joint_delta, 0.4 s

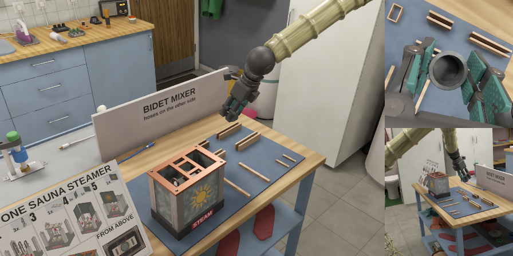R joints 136 35 36 115 90 46 71, 762 -188 208, 41 0 -91, 1 -100 0, 45. Torso joints 520. Camera 221 668 788, 54 -64 -54, -77 -64 -2

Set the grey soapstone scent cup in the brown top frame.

R506422555506536520562490
